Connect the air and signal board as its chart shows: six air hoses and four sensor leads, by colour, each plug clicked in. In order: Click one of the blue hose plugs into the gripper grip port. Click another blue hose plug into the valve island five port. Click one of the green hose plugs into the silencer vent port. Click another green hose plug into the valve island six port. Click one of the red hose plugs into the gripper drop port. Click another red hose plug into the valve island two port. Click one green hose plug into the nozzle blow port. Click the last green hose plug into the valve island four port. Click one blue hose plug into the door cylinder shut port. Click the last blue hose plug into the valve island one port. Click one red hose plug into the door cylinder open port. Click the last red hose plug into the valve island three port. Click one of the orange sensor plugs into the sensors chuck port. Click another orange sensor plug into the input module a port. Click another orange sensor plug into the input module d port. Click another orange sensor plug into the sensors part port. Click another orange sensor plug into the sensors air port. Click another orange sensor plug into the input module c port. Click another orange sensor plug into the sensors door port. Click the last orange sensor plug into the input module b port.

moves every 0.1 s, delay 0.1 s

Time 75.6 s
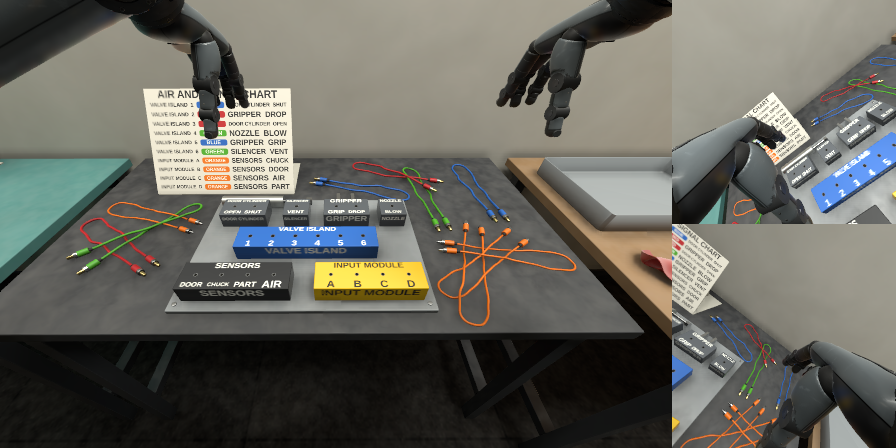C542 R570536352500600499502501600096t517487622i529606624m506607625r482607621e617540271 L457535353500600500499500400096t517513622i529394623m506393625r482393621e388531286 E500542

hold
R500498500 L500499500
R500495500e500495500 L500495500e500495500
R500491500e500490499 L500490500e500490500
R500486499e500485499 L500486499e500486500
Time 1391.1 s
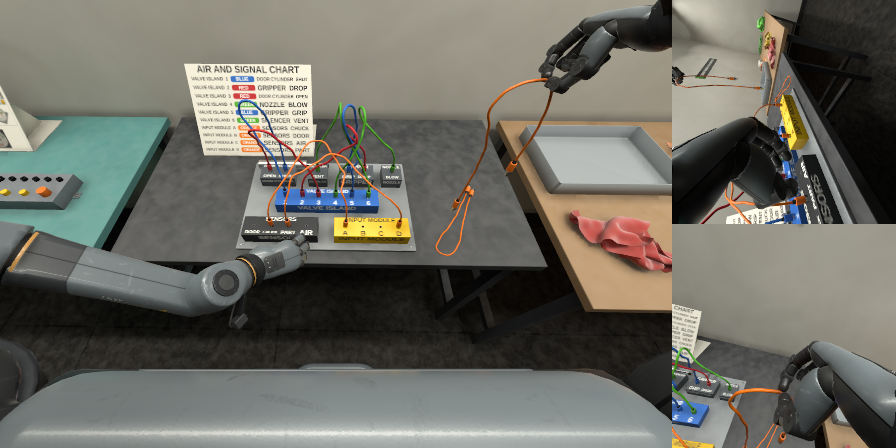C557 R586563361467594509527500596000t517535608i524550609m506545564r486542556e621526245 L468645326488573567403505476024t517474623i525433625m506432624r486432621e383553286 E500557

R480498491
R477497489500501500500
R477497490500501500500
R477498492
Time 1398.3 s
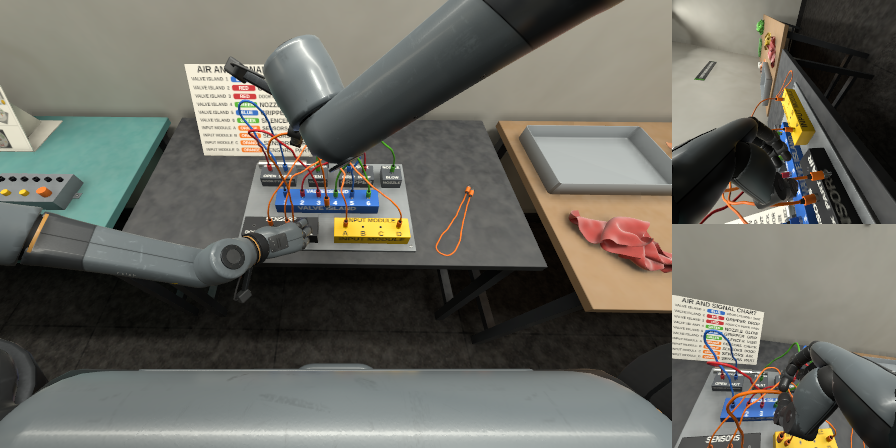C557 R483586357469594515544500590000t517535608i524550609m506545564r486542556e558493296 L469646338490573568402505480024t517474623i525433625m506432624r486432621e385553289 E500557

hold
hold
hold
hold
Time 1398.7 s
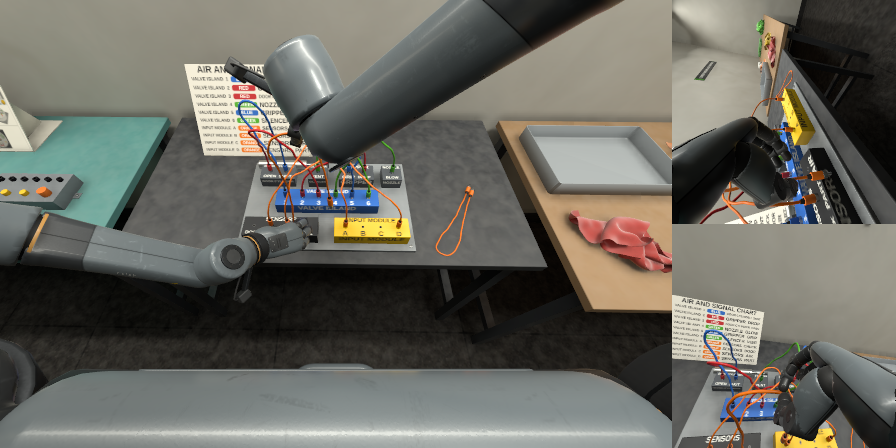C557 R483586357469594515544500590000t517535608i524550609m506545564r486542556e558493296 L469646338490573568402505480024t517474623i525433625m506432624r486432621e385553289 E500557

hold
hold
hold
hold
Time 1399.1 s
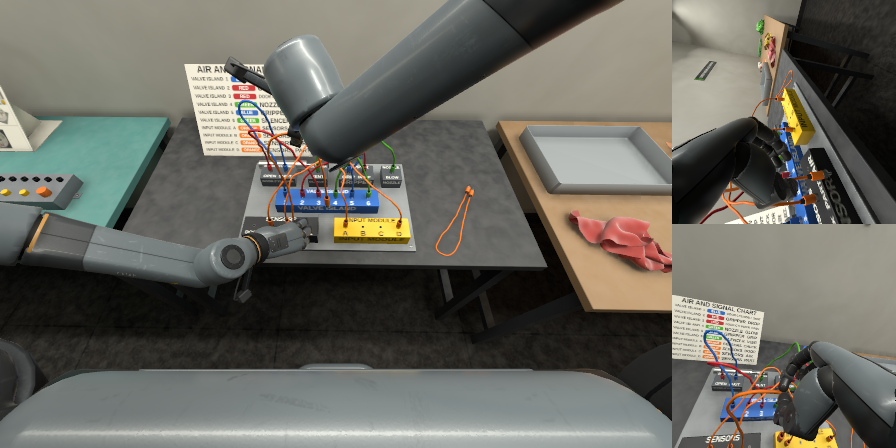C557 R483586357469594515544500590000t517535608i524550609m506545564r486542556e558493296 L469646338490573568402505480024t517474623i525433625m506432624r486432621e385553289 E500557

hold
hold
hold
hold
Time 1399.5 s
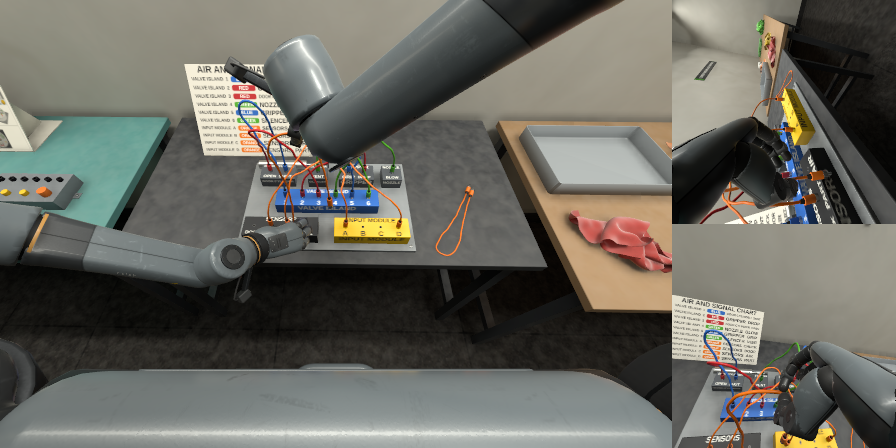C557 R483586357469594515544500590000t517535608i524550609m506545564r486542556e558493296 L469646338490573568402505480024t517474623i525433625m506432624r486432621e385553289 E500557

hold
hold
hold
hold
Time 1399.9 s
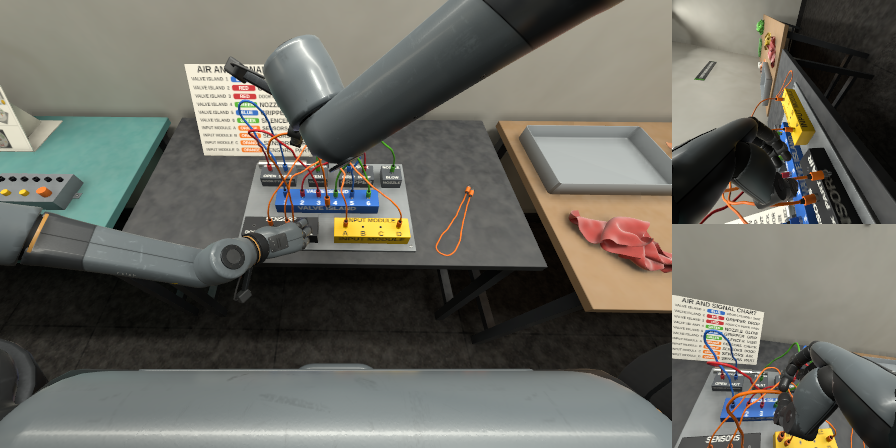C557 R483586357469594515544500590000t517535608i524550609m506545564r486542556e558493296 L469646338490573568402505480024t517474623i525433625m506432624r486432621e385553289 E500557

hold
hold
hold
hold
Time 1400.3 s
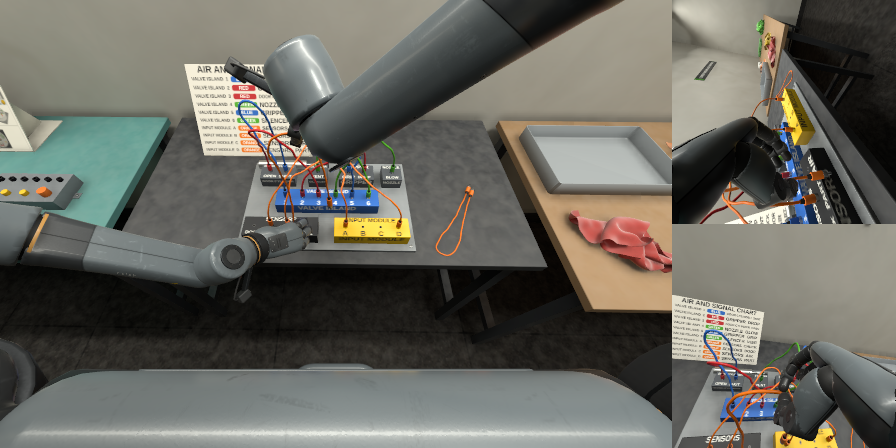C557 R483586357469594515544500590000t517535608i524550609m506545564r486542556e558493296 L469646338490573568402505480024t517474623i525433625m506432624r486432621e385553289 E500557

hold
hold
hold
hold
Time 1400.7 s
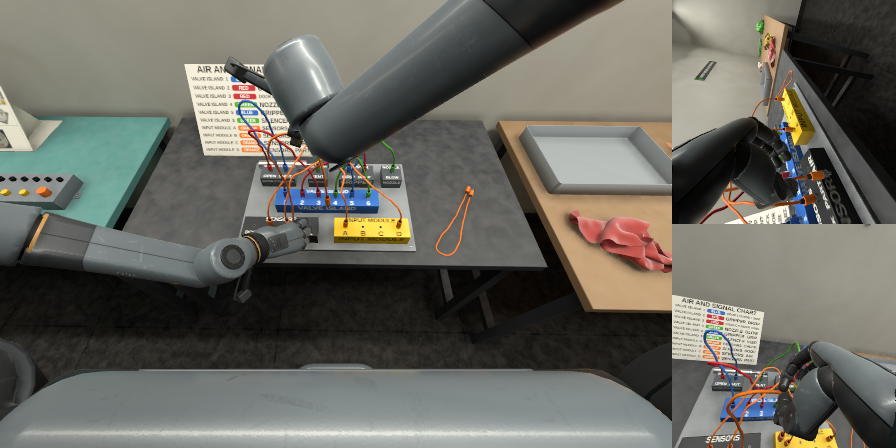C557 R483586357469594515544500590000t517535608i524550609m506545564r486542556e558493296 L469646338490573568402505480024t517474623i525433625m506432624r486432621e385553289 E500557

hold
hold
hold
hold
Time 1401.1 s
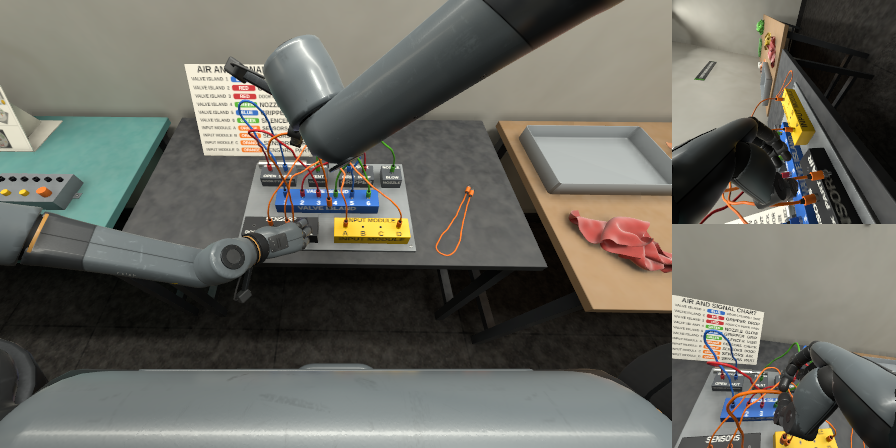C557 R483586357469594515544500590000t517535608i524550609m506545564r486542556e558493296 L469646338490573568402505480024t517474623i525433625m506432624r486432621e385553289 E500557

hold
hold
hold
hold
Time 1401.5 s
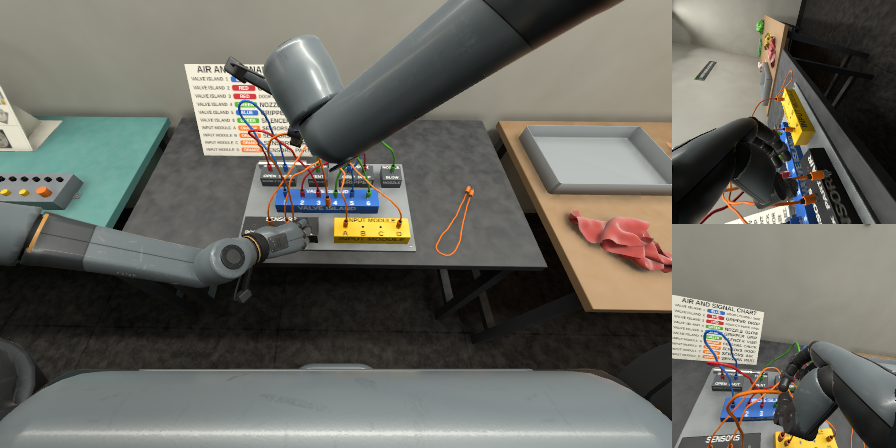C557 R483586357469594515544500590000t517535608i524550609m506545564r486542556e558493296 L469646338490573568402505480024t517474623i525433625m506432624r486432621e385553289 E500557

hold
hold
hold
hold
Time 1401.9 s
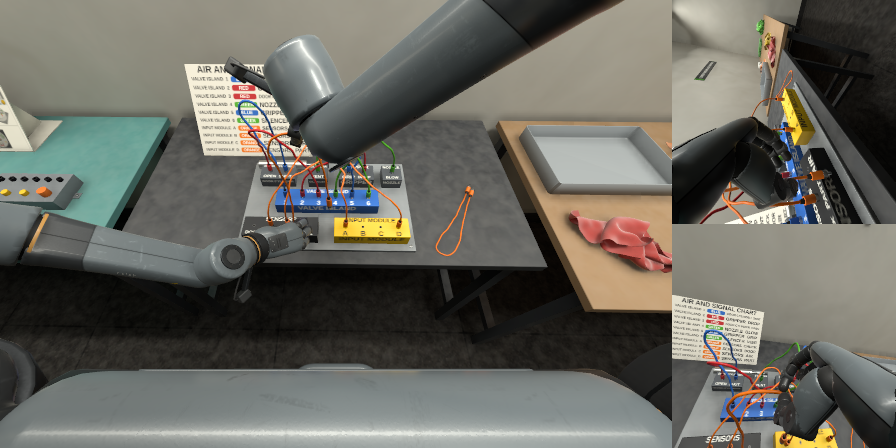C557 R483586357469594515544500590000t517535608i524550609m506545564r486542556e558493296 L469646338490573568402505480024t517474623i525433625m506432624r486432621e385553289 E500557

hold
L500508505496500502500
L501516510491500503500e512499515
L502519513490500503500
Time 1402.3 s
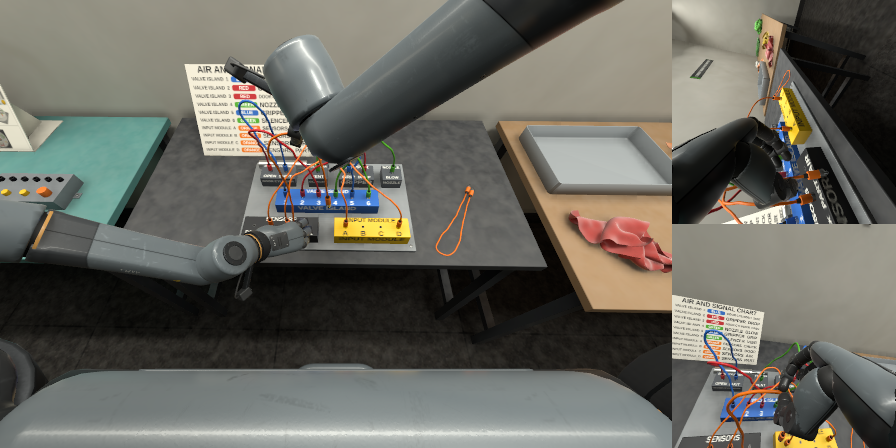C557 R483586357469594515544500590000t517535608i524550609m506545564r486542556e558493297 L469648339489576564402503480024t517474623i525433625m506432624r486432621e386553290 E500557

R500500501 L502518513490500502500
L502515510492500502500
L501511506494500502500
L500506503
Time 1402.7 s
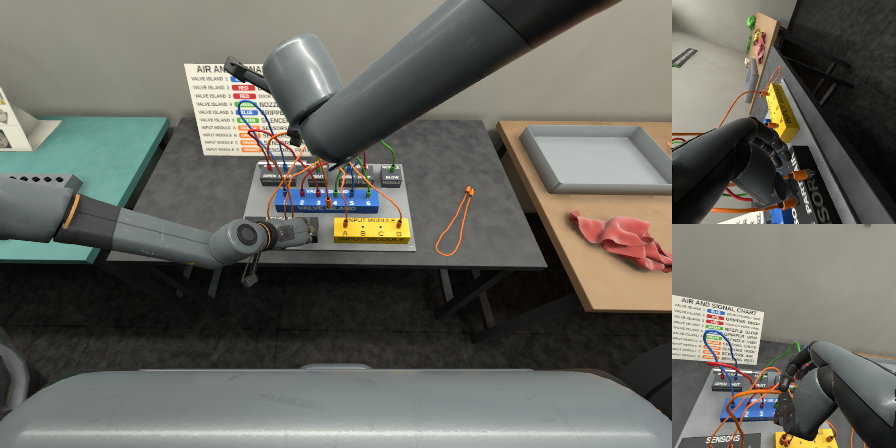C557 R483586357469594515544500590000t517535608i524550609m506545564r486542556e558493296 L470656344486583554402497480024t517474623i525433625m506432624r486432621e391553296 E500557

hold
hold
hold
hold
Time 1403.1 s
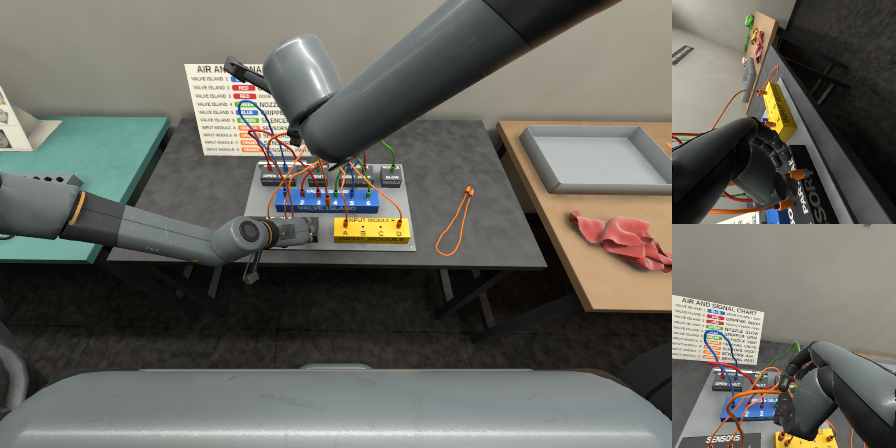C557 R483586357469594515544500590000t517535608i524550609m506545564r486542556e558493296 L470657344486584552402496480024t517474623i525433625m506432624r486432621e392554297 E500557

hold
hold
hold
hold
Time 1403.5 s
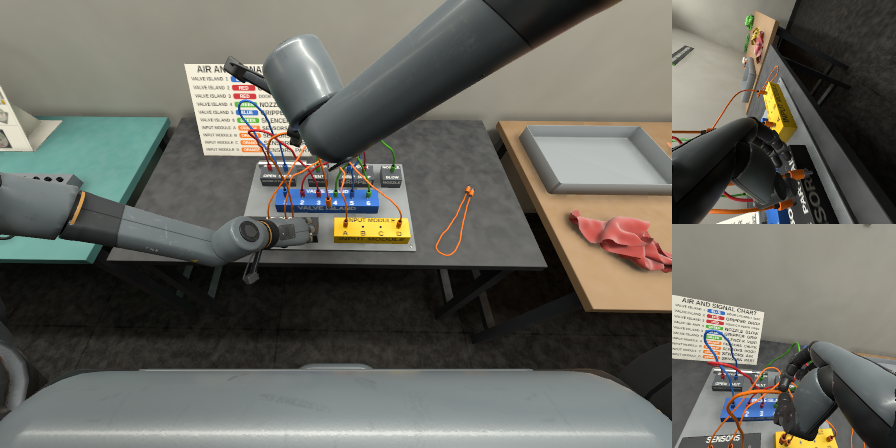C557 R483586357469594515544500590000t517535608i524550609m506545564r486542556e558493296 L470657344486584552402496480024t517474623i525433625m506432624r486432621e392554297 E500557

hold
hold
hold
hold
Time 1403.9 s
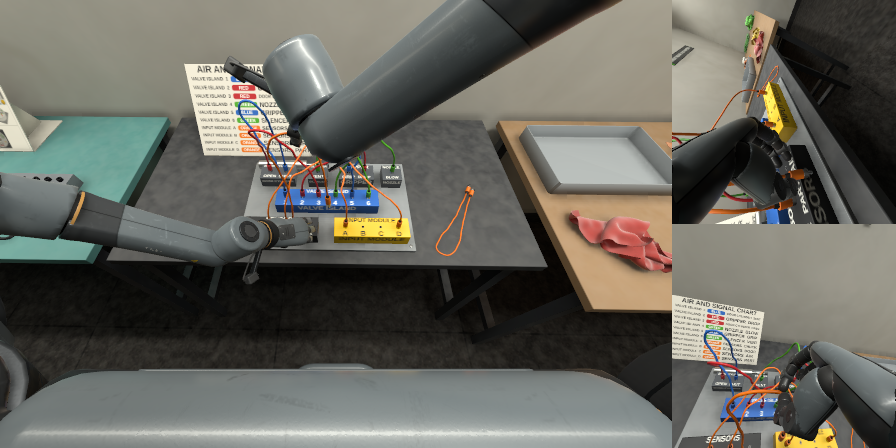C557 R483586357469594515544500590000t517535608i524550609m506545564r486542556e558493296 L470657344486584552402496480024t517474623i525433625m506432624r486432621e392554297 E500557

hold
hold
hold
hold
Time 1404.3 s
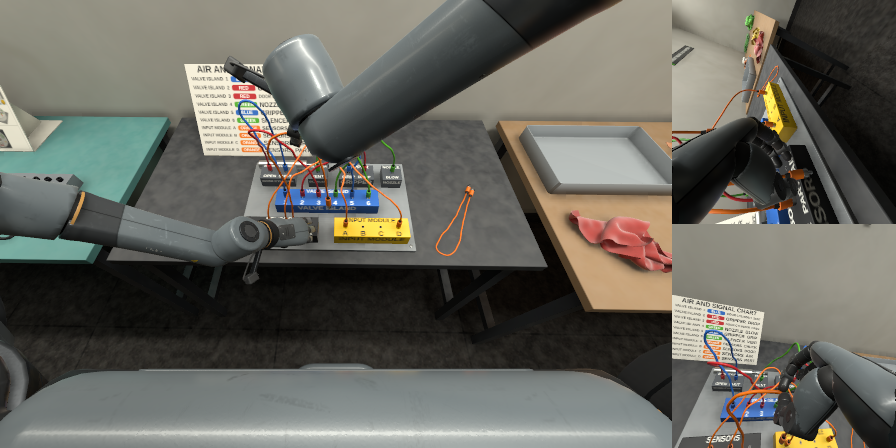C557 R483586357469594515544500590000t517535608i524550609m506545564r486542556e558493296 L470657344486584552402496480024t517474623i525433625m506432624r486432621e392554297 E500557

hold
hold
hold
hold
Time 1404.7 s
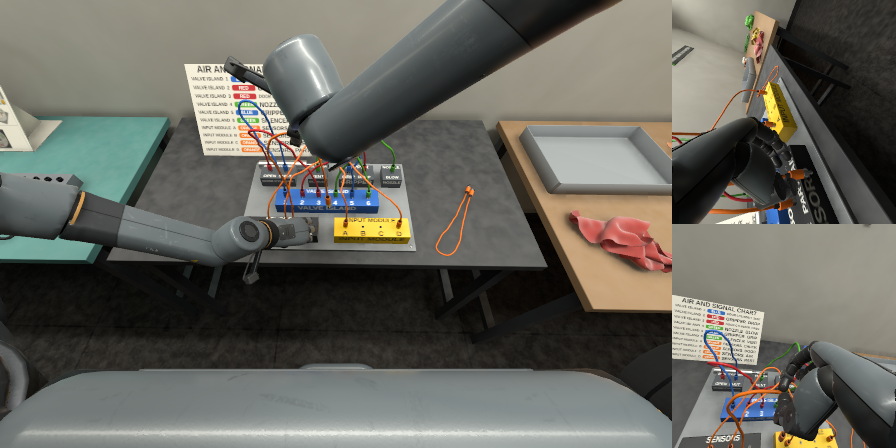C557 R483586357469594515544500590000t517535608i524550609m506545564r486542556e558493296 L470657344486584552402496480024t517474623i525433625m506432624r486432621e392554297 E500557

hold
hold
hold
hold
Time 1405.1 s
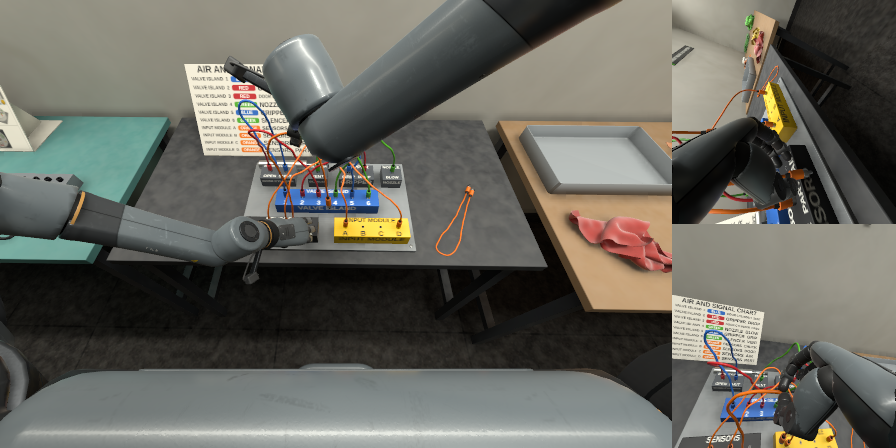C557 R483586357469594515544500590000t517535608i524550609m506545564r486542556e558493296 L470657344486584552402496480024t517474623i525433625m506432624r486432621e392554297 E500557

hold
hold
hold
hold
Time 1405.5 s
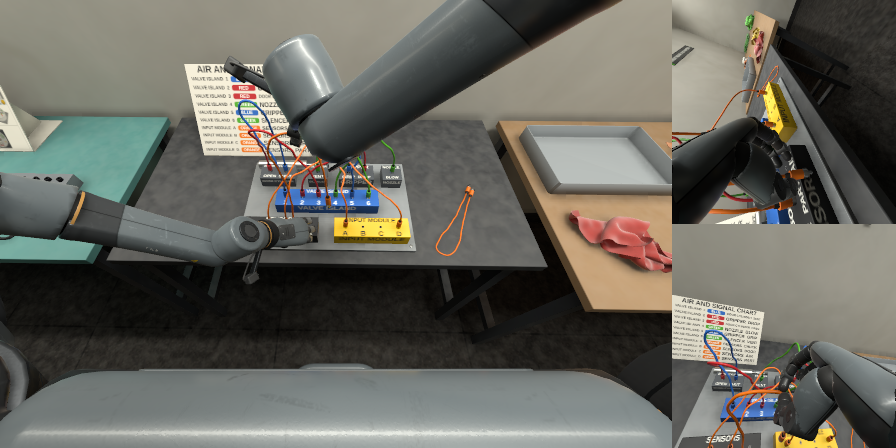C557 R483586357469594515544500590000t517535608i524550609m506545564r486542556e558493296 L470657344486584552402496480024t517474623i525433625m506432624r486432621e392554297 E500557

L500503502499499500500
L499507505498499499500
L498509506
L498509507499500499500
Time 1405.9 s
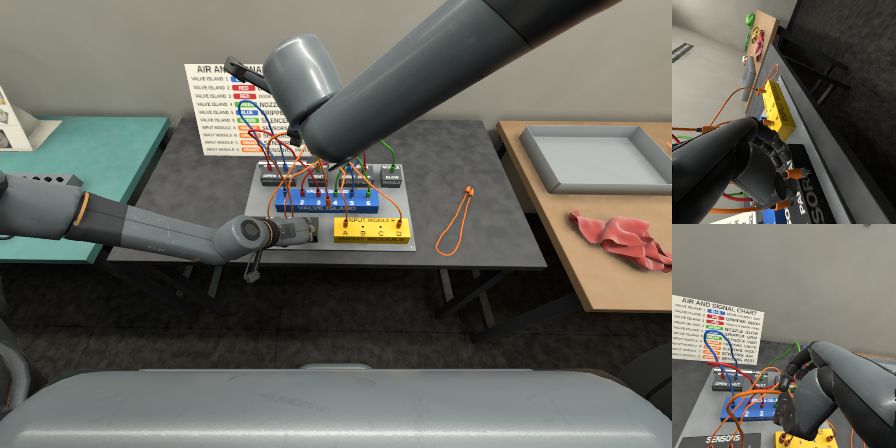C557 R483586357469594515544500590000t517535608i524550609m506545564r486542556e558493296 L469659346486585551402496479024t517474623i525433625m506432624r486432621e392555298 E500557

L499508505
L499505503499500500500
L500502502
hold
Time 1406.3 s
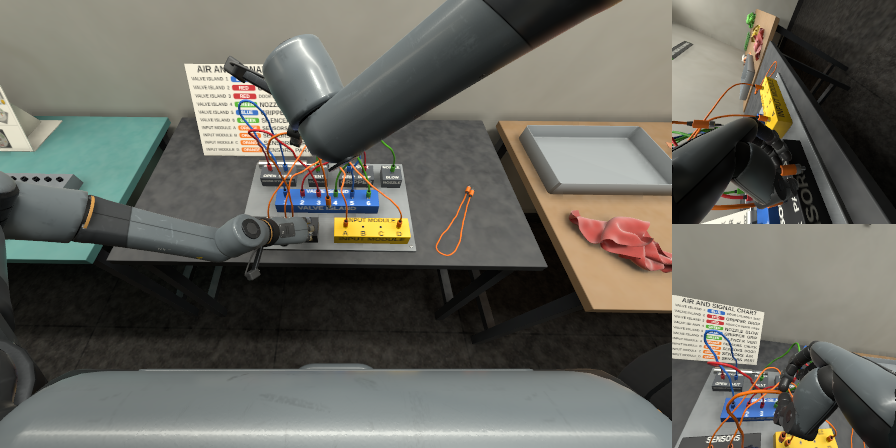C557 R483586357469594515544500590000t517535608i524550609m506545564r486542556e558493296 L469662348486586550402497479024t517474623i525433625m506432624r486432621e393558297 E500557

hold
hold
hold
hold
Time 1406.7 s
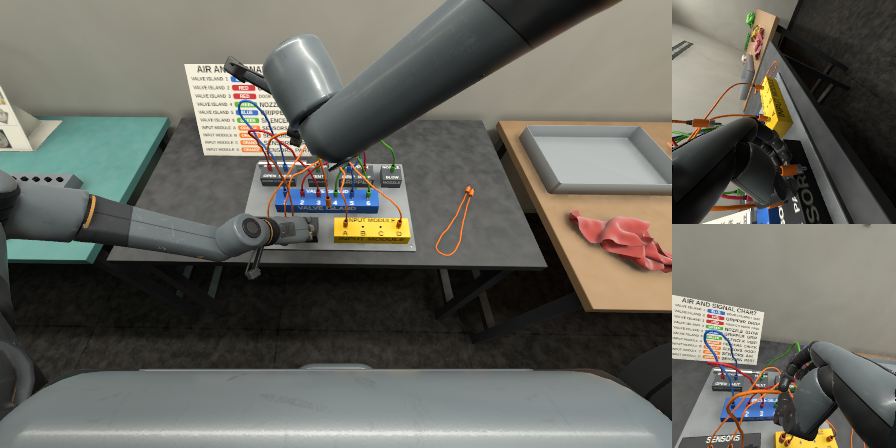C557 R483586357469594515544500590000t517535608i524550609m506545564r486542556e558493296 L469662348487586550402497479024t517474623i525433624m506432624r486432621e393558297 E500557

hold
Li500501500m500501500r500502500
Lt500497500i500504500m500504500r500505500
hold
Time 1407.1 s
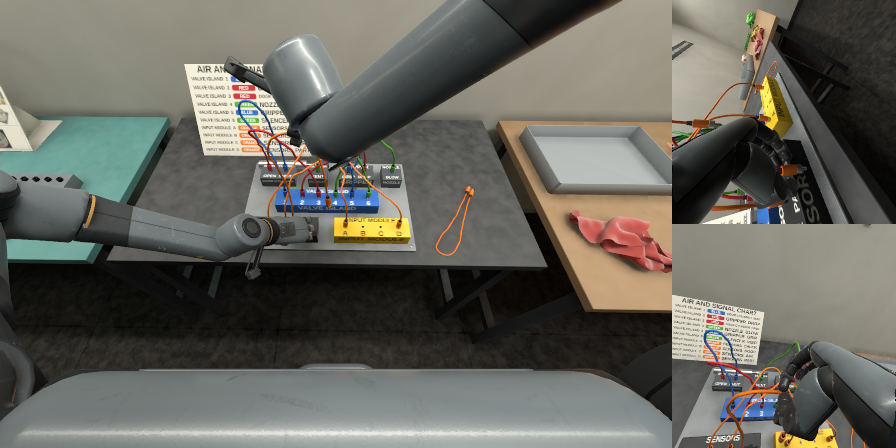C557 R483586357469594515544500590000t517535608i524550609m506545564r486542556e558493296 L469662348486586550402497479024t517473623i525433624m506433624r486433621e393558297 E500557

Lt500497500i500504500m500504500r500505500
Lt500497500i500504500m500504500r500505500
Li500504500m500504500r500505500
Lt500497500i500505500m500504500r500505500
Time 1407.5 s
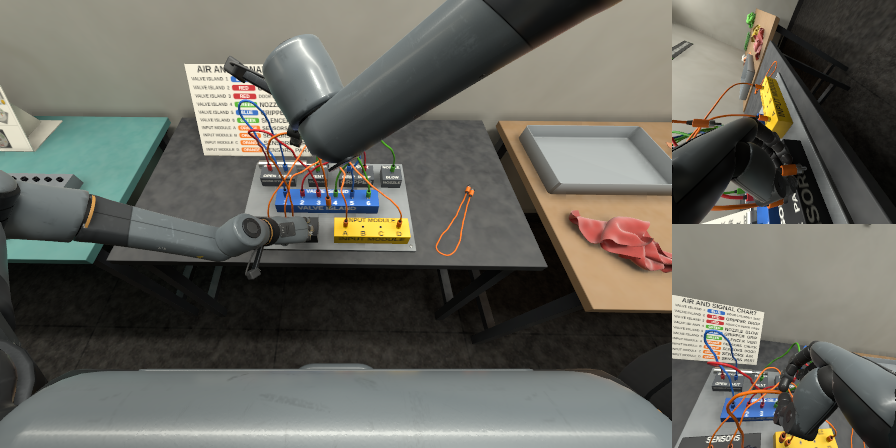C557 R483586357469594515544500590000t517535608i524550609m506545564r486542556e558493296 L469662348486586550402497479015t517470623i525438625m506438624r486440621e393558297 E500557

Lt500497500i500505500m500504500r500505500
Lt500497500i500505500m500504500r500505500
Lt500501500i500500499m500504500r500505500
Li500499500m500502500
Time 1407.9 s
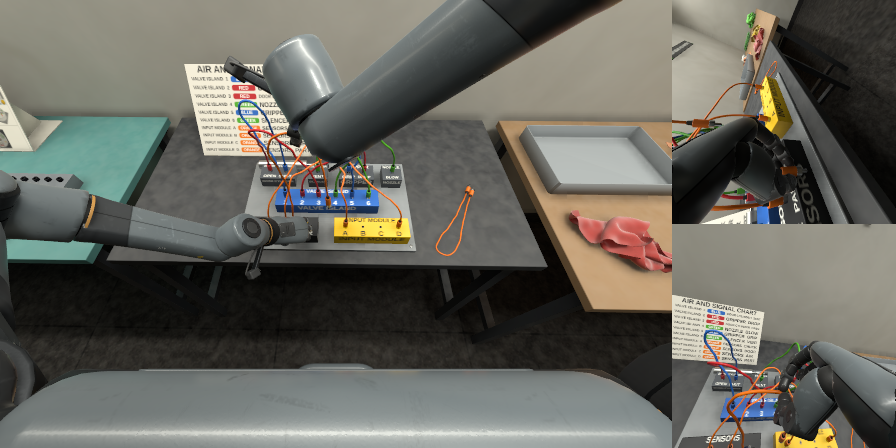C557 R483586357469594515544500590000t517535608i524550609m506545564r486542556e558493296 L469662348486586550402497479009t517468624i524442625m506442625r487446621e393558297 E500557

Lt501487496i499508497m500502498
Lt503473490i499516494m500505497
Lt503472490i499516494m500506497
Lt503475490i499516494m500507497
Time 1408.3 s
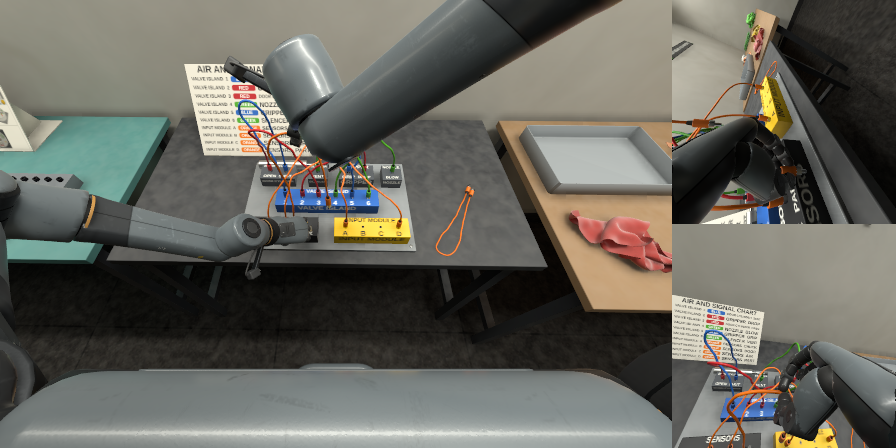C557 R483586357469594515544500590000t517535608i524550609m506545564r486542556e558493296 L469662348486586550402497479006t516466623i524443624m506443624r487448621e393558297 E500557

L500500500t504475490i499517493m500508496
hold
Lt505475489i499518492m500509496
Lt505474489
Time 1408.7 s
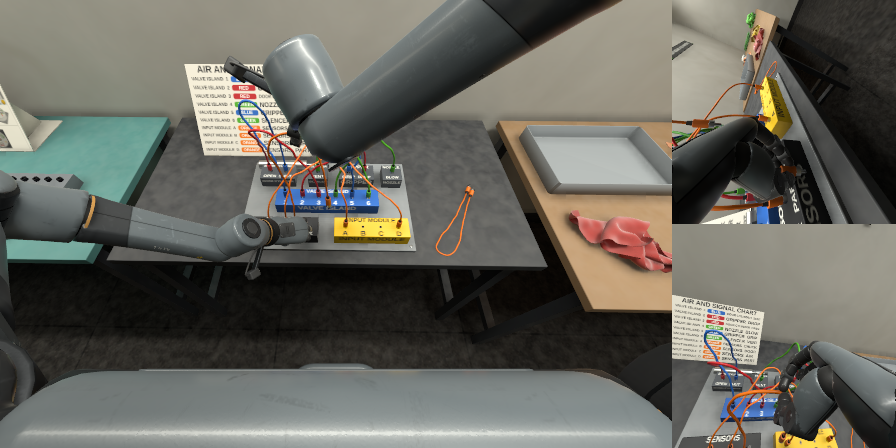C557 R483586357469594515544500590000t517535608i524550609m506545564r486542556e558493296 L469662348486586550402497479005t516465623i524443625m506443624r487448621e393558297 E500557

Lt505473488i498519492
Lm500510495
Lt505472487i498520491
hold
